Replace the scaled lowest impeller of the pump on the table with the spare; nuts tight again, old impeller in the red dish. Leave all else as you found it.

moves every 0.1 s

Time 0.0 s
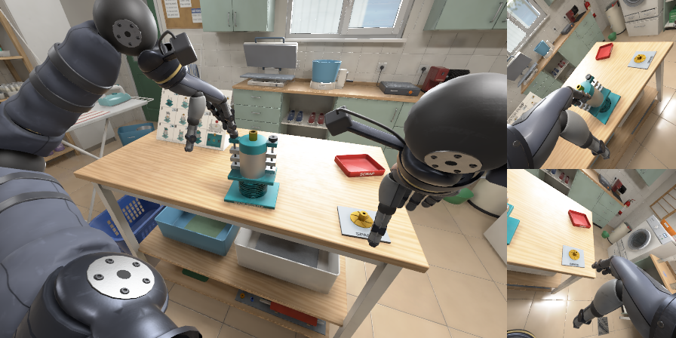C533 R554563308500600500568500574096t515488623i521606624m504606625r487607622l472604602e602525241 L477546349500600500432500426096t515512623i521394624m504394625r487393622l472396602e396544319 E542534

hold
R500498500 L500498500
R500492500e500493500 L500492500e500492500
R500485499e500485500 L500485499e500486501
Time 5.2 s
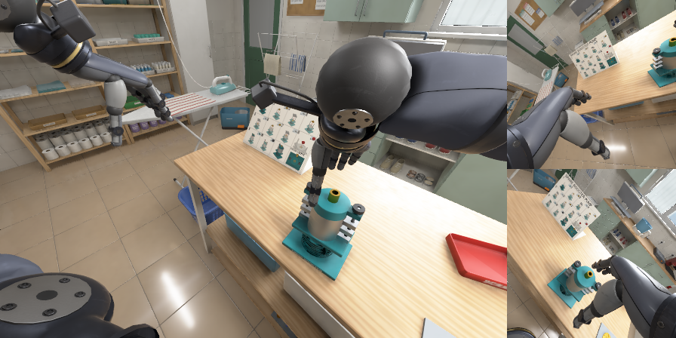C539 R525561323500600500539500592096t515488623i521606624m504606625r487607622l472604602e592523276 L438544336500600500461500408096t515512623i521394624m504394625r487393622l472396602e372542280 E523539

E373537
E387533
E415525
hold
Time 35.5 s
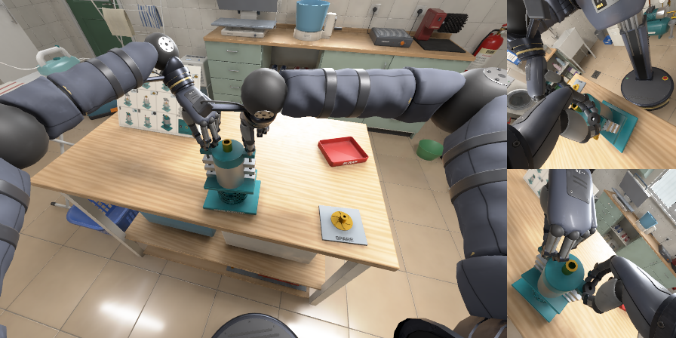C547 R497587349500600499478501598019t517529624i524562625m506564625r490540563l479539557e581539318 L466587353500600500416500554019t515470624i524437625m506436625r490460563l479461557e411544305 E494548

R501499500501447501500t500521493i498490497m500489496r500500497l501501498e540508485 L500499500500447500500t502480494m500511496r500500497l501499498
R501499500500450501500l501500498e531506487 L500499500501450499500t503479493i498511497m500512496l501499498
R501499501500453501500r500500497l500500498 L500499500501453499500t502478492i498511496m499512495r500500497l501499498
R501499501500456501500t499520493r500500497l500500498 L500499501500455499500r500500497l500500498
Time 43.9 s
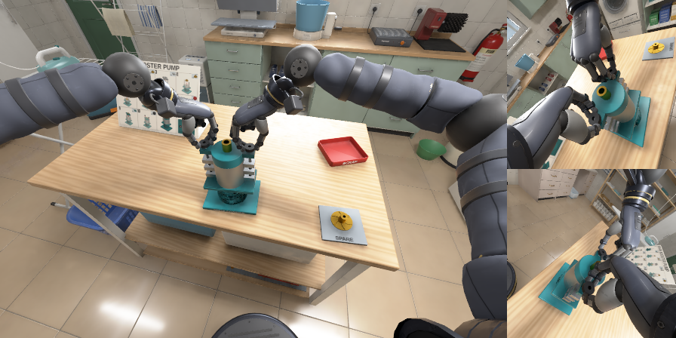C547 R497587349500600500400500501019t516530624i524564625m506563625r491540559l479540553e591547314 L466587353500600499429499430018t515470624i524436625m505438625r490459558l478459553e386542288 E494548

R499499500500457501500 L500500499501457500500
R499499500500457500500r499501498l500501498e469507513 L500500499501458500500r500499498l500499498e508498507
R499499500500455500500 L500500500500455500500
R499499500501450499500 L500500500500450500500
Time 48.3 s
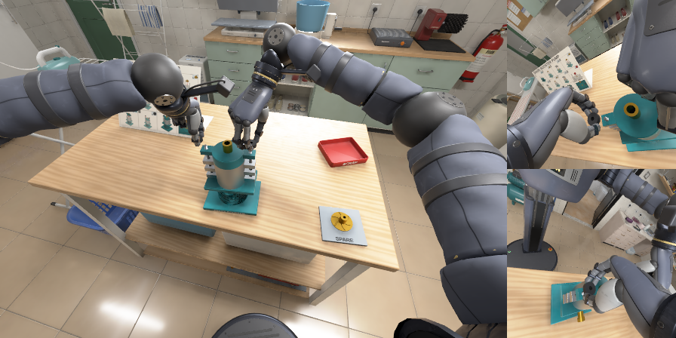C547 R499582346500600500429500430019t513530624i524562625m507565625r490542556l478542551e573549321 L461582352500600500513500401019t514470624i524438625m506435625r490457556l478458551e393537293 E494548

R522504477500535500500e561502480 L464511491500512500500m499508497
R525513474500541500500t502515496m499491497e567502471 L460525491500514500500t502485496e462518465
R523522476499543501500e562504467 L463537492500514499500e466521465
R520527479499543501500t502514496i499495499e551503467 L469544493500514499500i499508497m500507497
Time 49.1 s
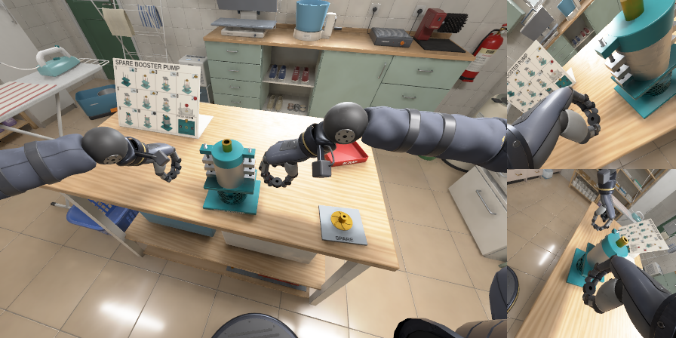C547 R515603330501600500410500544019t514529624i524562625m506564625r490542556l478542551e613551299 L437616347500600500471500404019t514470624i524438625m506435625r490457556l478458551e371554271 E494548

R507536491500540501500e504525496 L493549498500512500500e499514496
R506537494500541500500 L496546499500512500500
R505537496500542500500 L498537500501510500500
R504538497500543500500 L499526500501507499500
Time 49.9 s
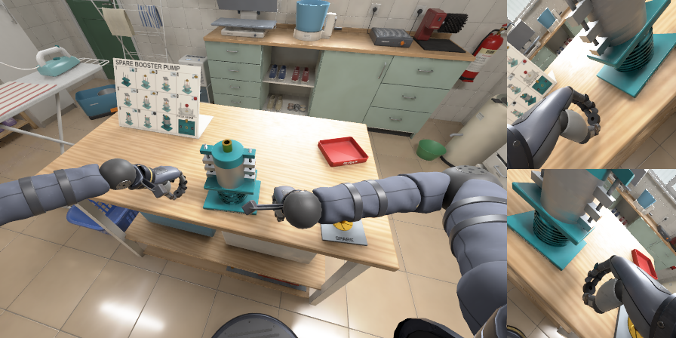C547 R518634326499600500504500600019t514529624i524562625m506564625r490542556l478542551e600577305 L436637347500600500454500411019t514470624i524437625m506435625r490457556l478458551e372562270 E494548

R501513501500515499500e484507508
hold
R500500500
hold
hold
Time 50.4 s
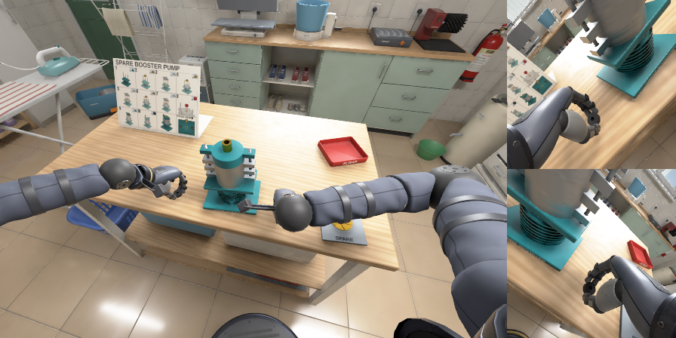C547 R518636326499600500513500599019t514529624i524562625m506564625r490542556l478542551e596579308 L436636347500600500454500411019t514470624i524437625m506435625r490457556l478458551e372562271 E494548

R500507500 L500507500
R500515500 L500514500
R500517500 L500516499
R501513500t502510497i499496498m500494497 L500513500t502489497i499506498m500505498
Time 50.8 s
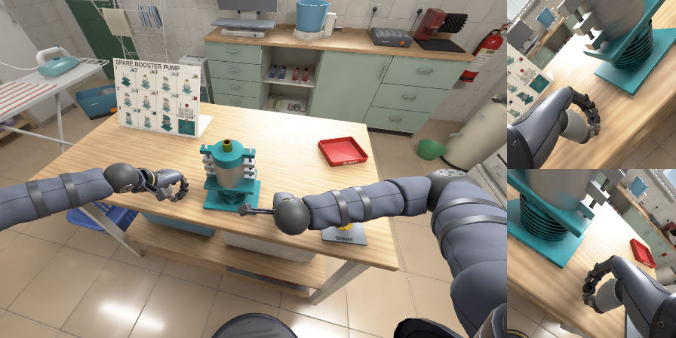C547 R518641326500600500513500599019t514529624i524562625m506564625r490542556l478542551e595582307 L436641347500600500454500411019t514470624i524437625m506435625r490457556l478458551e372564271 E494548

R500507499t501503499i500498499m500498499 L500507500500499500500t501496499i500502499m500502499
Rt500499500i500501500m500501500 Lt500501500i500499500m500499500
R500501500500499500500t500498500i500502501m500503501 Lt500502500i500498500m500498500
Rt500497500i500504500m500504500 Lt500503500i500497500m500497500
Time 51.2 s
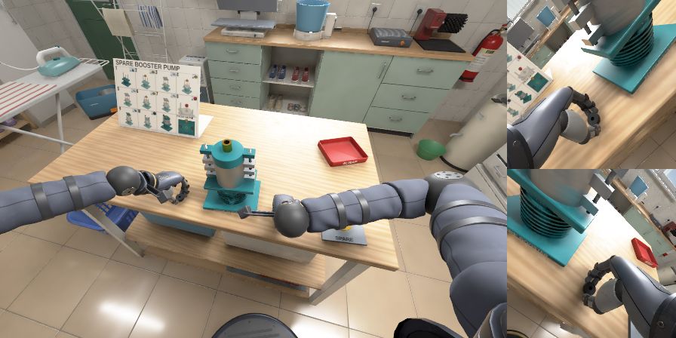C547 R518643326500600500512500599023t514527624i524564625m506566625r490542556l478542551e595582306 L436643347500600500454500411022t514472624i524436625m506433625r490457556l478458551e373565272 E494548

Rt500496500i500505500m500504500 Lt500504500i500496500m500496500
Rt500494500i500508500m500506500r500500503l501498502 Lt500507500i500492500m500493500r500500503l500500503
Rr500499504l500499503 Lm500496500r500501504l500501503
Rr500498507l500499504 Lt501504500r500502507l501502506
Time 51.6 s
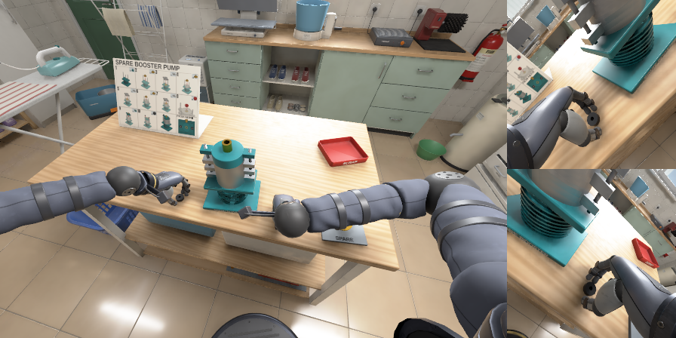C547 R518643326500600500512500599035t514522624i524571625m506572625r490542558l478541553e595582306 L436643347500600500454500411035t514478624i524429625m506427625r490458558l478459553e373565271 E494548

R500498500t501499500r500500504l500499503 L500498500t501501500r500501504l500501503
R500493500r500500504l501497504 L500492500r500500504
R500487500r500500502l501498503 L500483500500499500500t500504500i500496500m500496500r500500502l500500502
R500484499r500500502l501500504 L503470502500497500500t500512500i500488500m500488500r500500502
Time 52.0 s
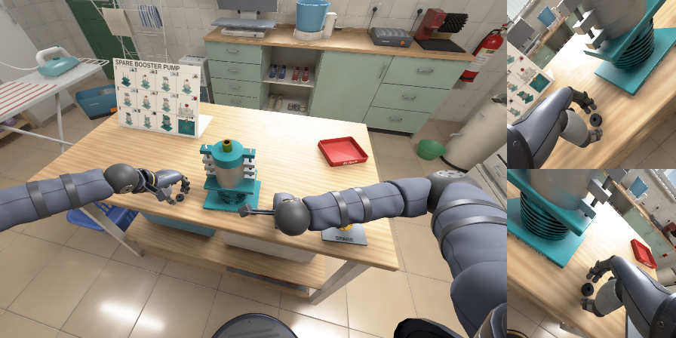C547 R518640326500600500512500599037t515521624i524572625m506573625r490541564l478538557e596581306 L436639347500600500455500411038t515480624i524427625m506427625r490459564l478460556e372564271 E494548

R500485499r500500502l501500502 L507459504500496500500t500520500i500480500m500480500r500500502e499482502
R501490500 L513453507500495500500t500525500i499475500m500475500r500500502l500500502e503481508
Rr500499501l500500501 L519452510500494500500t500522498i499481499m500478500r500501501e507483513
R500500500 L524454511499494500500t500514498e511482519
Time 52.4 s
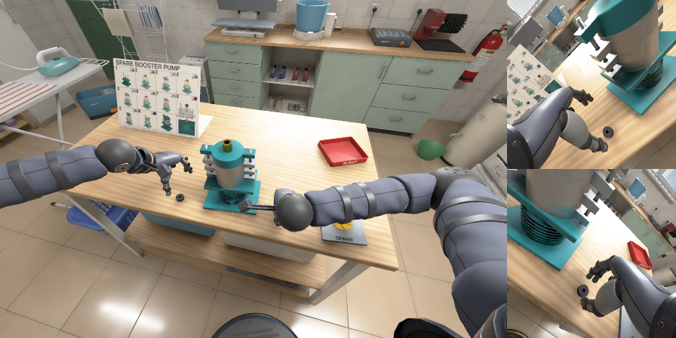C547 R518636326500600500512500599037t515521624i524573625m506573625r490541566l479538559e596580307 L441620350501600500462500407091t515506625i524400626m506400625r490459566l478460559e373557274 E494548

Re498499502 L527455511500494500500i500495499l501501501
L530457510500493500500
L533458509500493500500
L535461506500494501500
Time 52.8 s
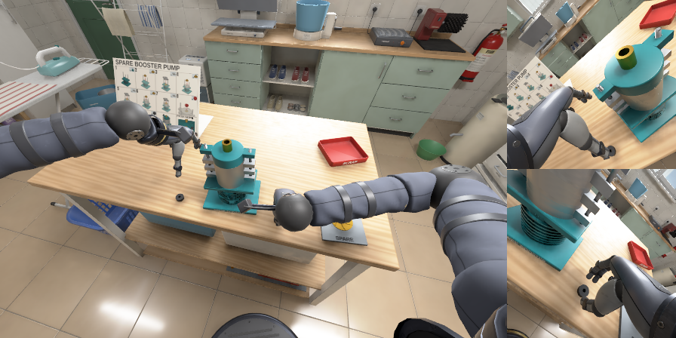C547 R518636326500600500512500599037t515521624i524573625m506573625r490540566l479539560e596579307 L452603354501600500470500404096t515512623i524395624m506395625r490460566l479461560e381548283 E494548

L537462504500494501500
L539464501500494500500
L540466498500494500500e530476521
L539471494500494500500
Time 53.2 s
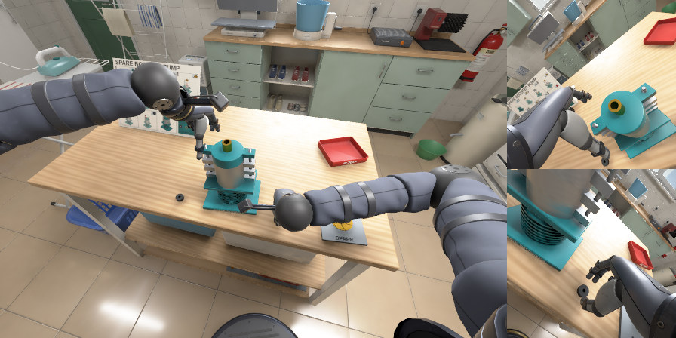C547 R518636326500600500512500599037t515521624i524573625m506573625r490540566l479539560e596579307 L470585355500600500481500402096t515512623i524395624m506395625r490460566l479461560e393539293 E494548

L536478491500495500500
L526489491500496500500
L515498493
L506501496
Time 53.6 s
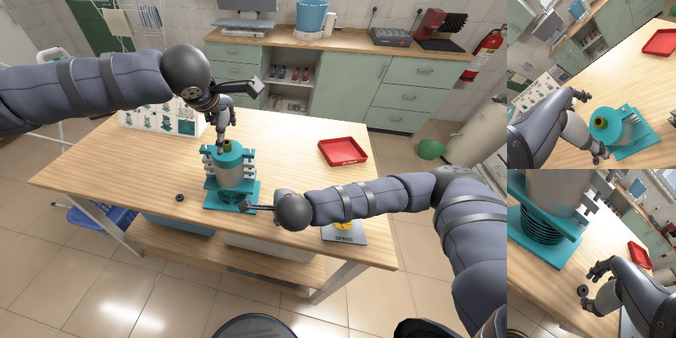C547 R518636326500600500512500599037t515521624i524573625m506573625r490540566l479539560e595579307 L481580352500600500486500401096t515512623i524395624m506394625r490460566l479461560e402535299 E494548

hold
L500500500
hold
hold
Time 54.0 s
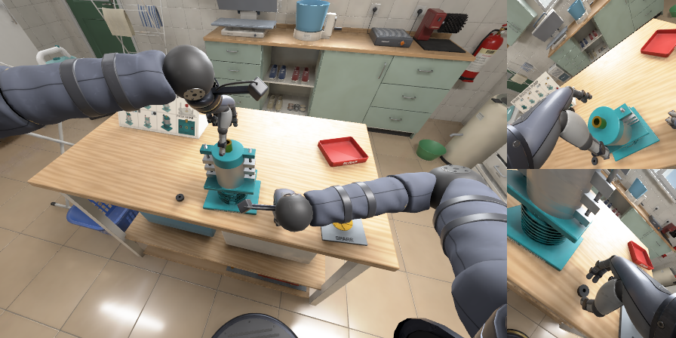C547 R518636326500600500512500599037t515521624i524573625m506573625r490540566l479539560e596579307 L483580351500600500486500401096t515512623i524395624m506394625r490460566l479461560e403535299 E494548

hold
Li499500500r500501505l500500501
Li498500500m499499500r499499525l501503512
Lr496474550l499491537
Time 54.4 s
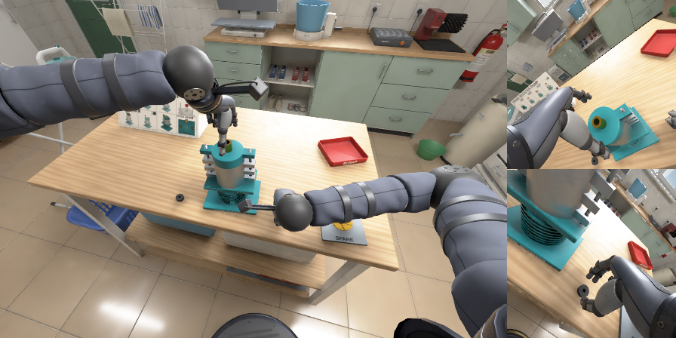C547 R518636326500600500512500599037t515521624i524573625m506573625r490540566l479539560e596579307 L483580351500600500486500401096t515512623i522395624m505394625r490462581l480464567e403535299 E494548

Lm498499500r496443550l493459547
Lr498441530l491437531
Lr501463508l494447508
Lr501482498l499473495
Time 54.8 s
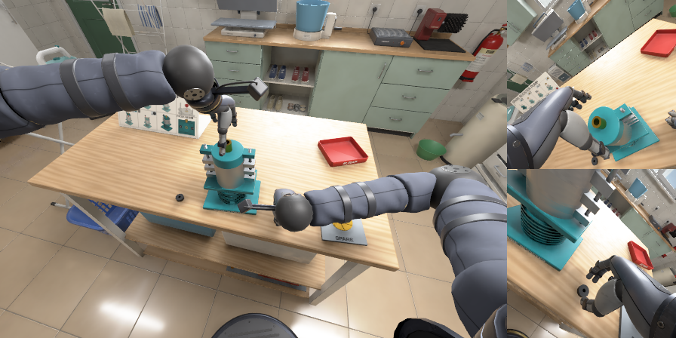C547 R518636326500600500512500599037t515521624i524573625m506573625r490540566l479539560e596579307 L483580351500600500486500401096t515512623i522395624m504394625r487403623l471407608e402535299 E494548

Lr500490498l501489495
L500503500l500494497
L500510500
L500519499
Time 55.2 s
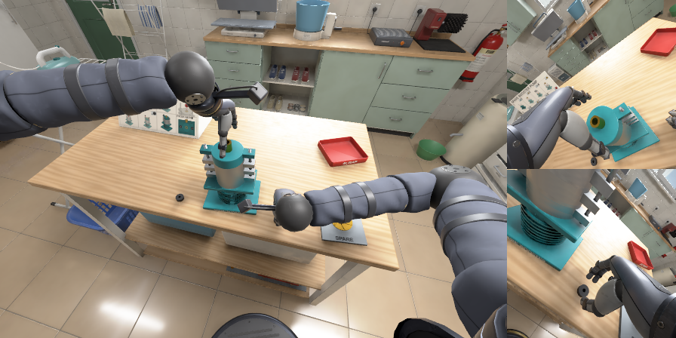C547 R518636326500600500512500599037t515521624i524573625m506573625r490540566l479539560e596579307 L483583351500600500486500401096t515512623i522395624m504394625r487394621l472396602e402536299 E494548

L500527499
L500527500t500490501i499505501m500505500r500506500l500503502e500510502
L500522500
L500512499i500506501m500505500r500506500
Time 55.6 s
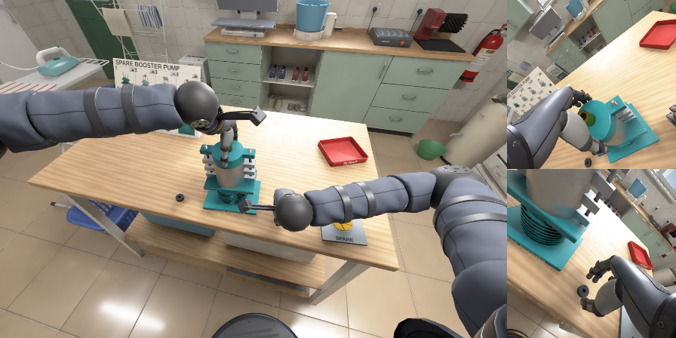C547 R518636326500600500512500599037t515521624i524573625m506573625r490540566l479539560e596579307 L483593351500600500486500401090t515504624i521400625m504398625r487399621l472399604e402540300 E494548

L500505499t500498500i500505500m500505500r500506500l500503502
Li500504500m500505500r500506500l500504502
Li500499500m500505500r500506500
Lm500505500r500506500
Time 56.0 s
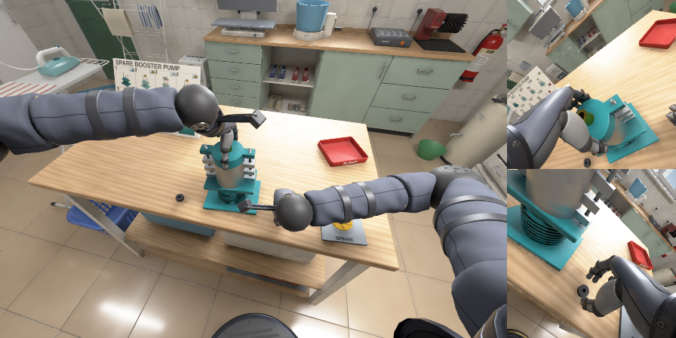C547 R518636326500600500512500599037t515521624i524573625m506573625r490540566l479539560e596579307 L483594351500600500486500401087t515504624i521402626m504403625r487406621l472402606e402541300 E494548

Lt500492501i500503500m500501500r500503500l501504502
Lt500479501i500511501m500504500
Lt501467499i499517501m500507500r500503500
Lt501464498i499517501m500510500r500505501
Lt501464498i499518501m500511500r501506501l500502501
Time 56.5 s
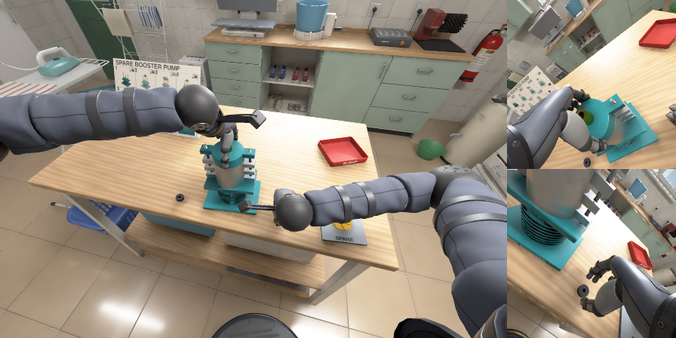C547 R518636326500600500512500599037t515521624i524573625m506573625r490540566l479539560e596579307 L483594351500600500486500401082t516500624i521404626m504403625r487408622l473406608e402541300 E494548

Li500519501
L500495500r501505500
L500487500
R500495500500501500500 L500476500
R500486499 L500467500
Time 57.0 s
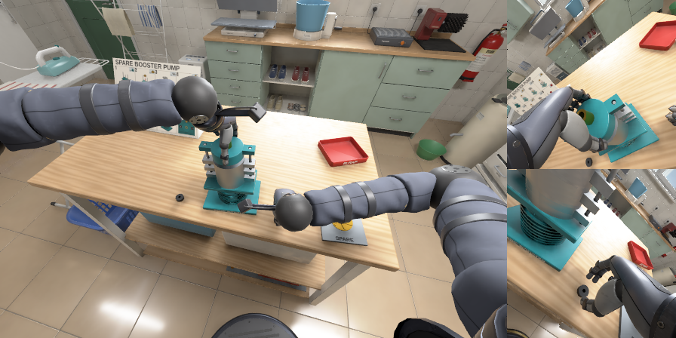C547 R518636326500600499512501599037t515521624i524573625m506573625r490540566l479539560e596579307 L483590351500600500486500401082t516500624i522404626m504403625r487408622l473408608e402539299 E494548

R499474499501503500500 L498461501
R499461501500505500500 L496462502500501500500e500481495
R497452502500505500500e491475513 L488469506500502500500e493486492
R495447503500505499500e488460516 L476478512500504500500e487496490
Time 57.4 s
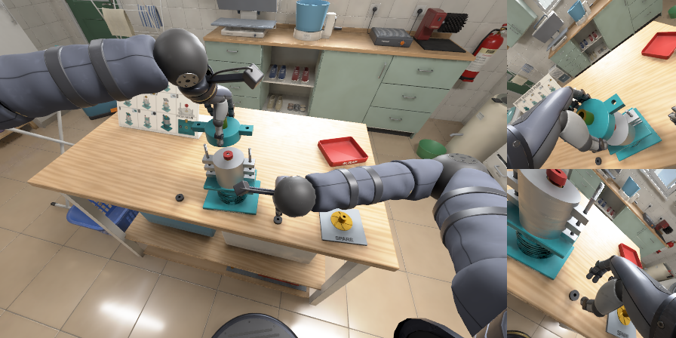C547 R518622326499600500517500598037t515521624i524573625m506573625r490540566l479539560e593572311 L481575352500600500485500401082t516500624i522404626m504403625r487408622l473408608e401532297 E494548

R492445504500506499500e484447517 L465489518500505500500e480504488
R489445507499507500500e483439514 L457501523500505500500t499465497i499519501m501511500e477510487
R485447509499506500500e481436509 L455513524500505500500e478515487
R482448512500506500500e478436503 L457521523500505500500e479519488
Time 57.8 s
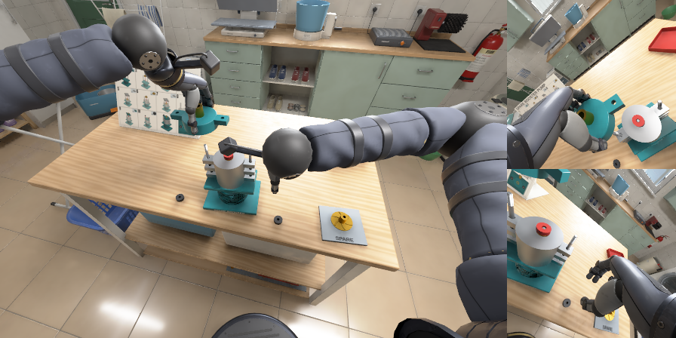C547 R514599329499600500526500596037t515521624i524573625m506573625r490540566l479539560e587547317 L466573360500600500478500402082t515500624i522404626m504403625r487408622l473408608e392536292 E494548

R477453515500506500500e473439499 L461528521500505500500e482521489
R471459519500506500500e467443496 L464533519501505500500e485521491
R464468524500506500500e460452495 L468538517501505500500e488522492
R459480528500506500500e454471499 L471541515501505500500e492522494
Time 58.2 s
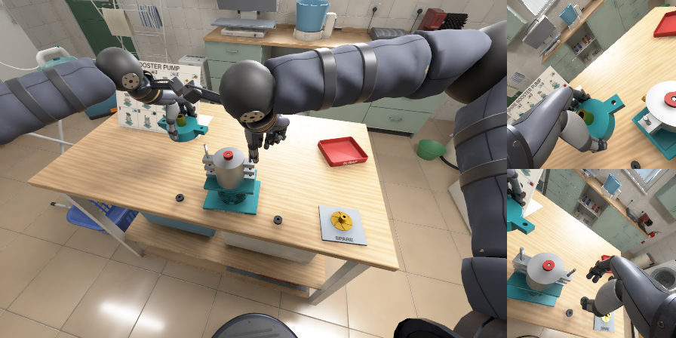C547 R500578338500600500536500593037t515521624i524573625m506573625r490540566l479539560e572523316 L447589371500600500470500405081t515500624i522404626m504403625r487408622l473408608e385546288 E494548

R457495529500506500500 L475545513500505500500e495522497
R460508527500506500500 L480547511500505500500e498523499
R469516521501504500500 L484549509500505500500e500524500
R481518513501503501500 L487550507501506500500e501524500
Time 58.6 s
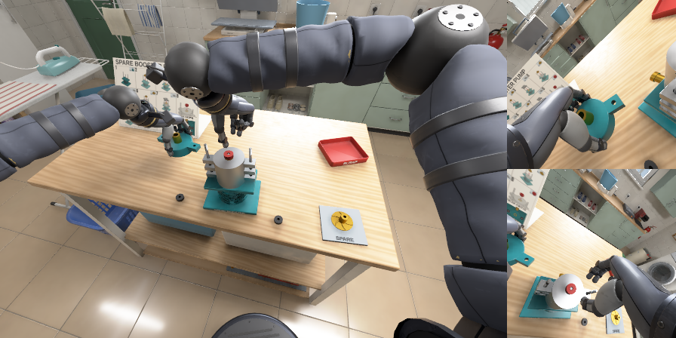C548 R484580349500600499544500590037t515521624i524573625m506573625r490540566l479539560e553523317 L438610375500600499462499407081t515500624i522404626m504403625r487408622l473408608e384556287 E494548

R492514506501502501500 L491549504501506500500e503523501
L495547502501505500500t501466498m500512500e505524502
R501501499 L498538501501504500500e505520501
L500528500e505512503
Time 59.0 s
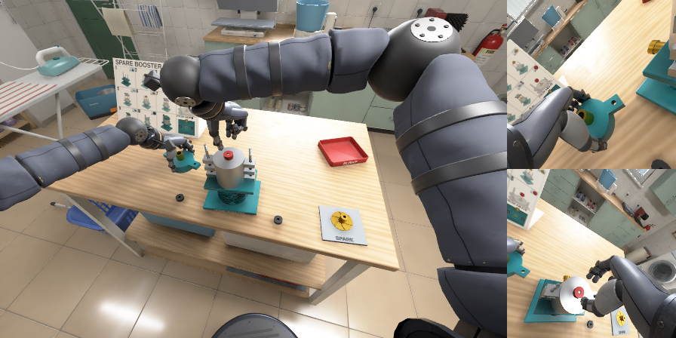C547 R481583351500600500545500589037t515521624i524573625m506573625r490540566l479539560e550525318 L435631377500600500455500411081t515500624i522404626m504403625r487408622l473408608e386566287 E494548

L500515500500501500500e503506501
L500505499
hold
hold
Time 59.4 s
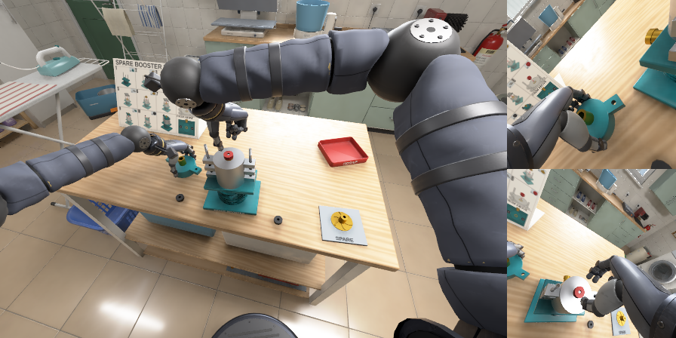C547 R481584351500600500545500589037t515521624i524573625m506573625r490540566l479539560e550525318 L435635377500600499454500411082t515500624i522404626m504403625r487408622l473408608e387568288 E494548

hold
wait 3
L501497500
hold
hold
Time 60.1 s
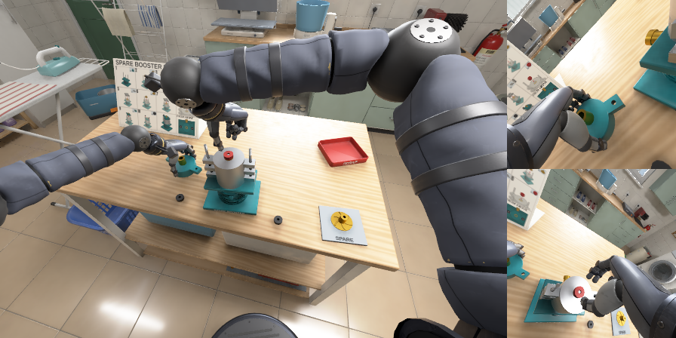C547 R481584351500600500545500589037t515521624i524573625m506573625r490540566l479539560e550525318 L435635377500600500454500411082t515500624i522404626m504403625r487408622l473408608e387568288 E494548

hold
R500505500 L500506499
R500512500 L500513499
R500520500 L500515499
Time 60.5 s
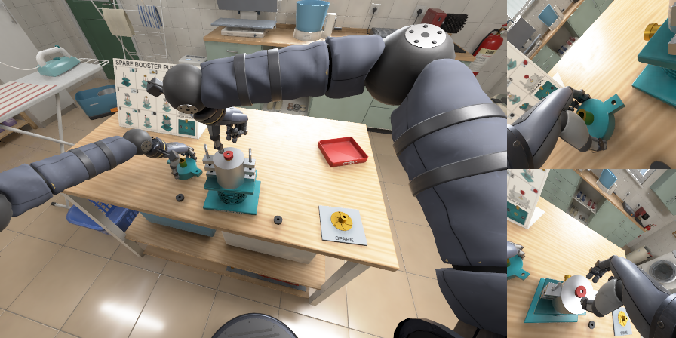C547 R481587351500600500545500589037t515521624i524573625m506573625r490540566l479539560e550527319 L435639377500600500454500411082t515500624i522404626m504403625r487408622l473408608e387569288 E494548

R501524500t500503500i500496500m500496500 L500513500t501474499i498514501m500509500r501504500
R501521499t500504500i500495500m500495500 L500507500t500491501i499505501m500503500r500501500
R500514499i500495500m500495500 Lt500501500i500499500m500499500r500499500l500499500
R500507499t500503500i500495500m500495500 L500501499500499500500t500502500i501498500m500498500r500498500l500498499
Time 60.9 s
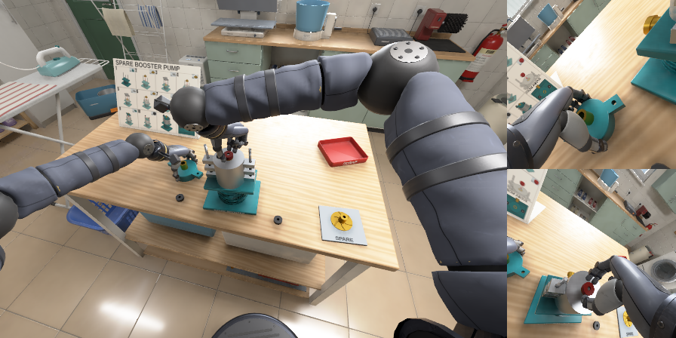C547 R481595351500600500545500589028t515524624i524568625m506568625r490540566l479539560e549531320 L435641378500600500454500411085t515502624i521403625m504402625r487407622l473408608e388571288 E494548

Rt500503500i500495500m500495500 Lt500502500i501497500m500497500r500496500l500497499
Rt500503500i500495500m500495500 Lt500503500i500497500m500496500r500495500l500495498
Rt500503500i500495500m500499500 Lt500509499i500493499m500493500r500489500l499488494
Rt500504500i500499500 Li499494499r500490500
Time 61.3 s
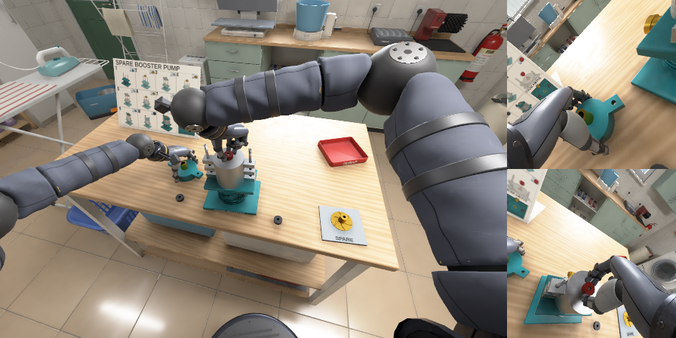C547 R481596351500600500545500589022t515527624i524563626m506565626r490540566l479539560e549532320 L435642377500600500455500411094t515507624i522398625m504397625r487401622l473403606e388571288 E494548

Rt500504499i499497499m500496498l500500499
Rt501515496i498492497m500490496r500500498l501500498
Rt502521493i498488496m500487495r500500497l501500497
R500500500500489500500 L500495500
R500499500500468500500t502521493i498489496r500500497l501500497e528498500 L500486499
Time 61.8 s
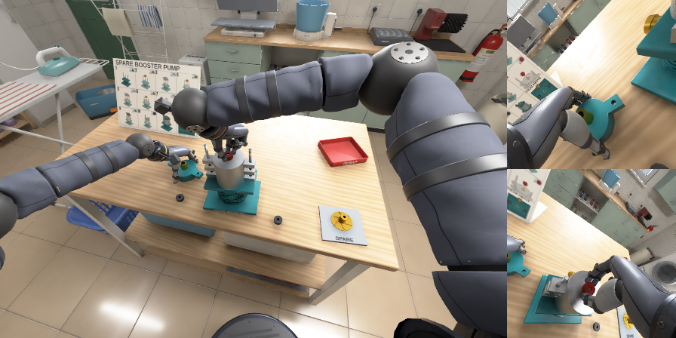C547 R481596351500600500539500592019t516529624i524561625m506563625r490540563l479539557e551532320 L435641377500600500455500411096t515512623i521395624m504394625r487394622l473399604e388571288 E494548

R500499500500454500500m499488495r500500497 L501479500
R501499499500450500500t501521493l501501497e545502497 L501478500
R501500499500450500500t500523492i499489496r500500497 L500484500
R500500500500449501500t500525491i498487496m500487495l500500498e541510495
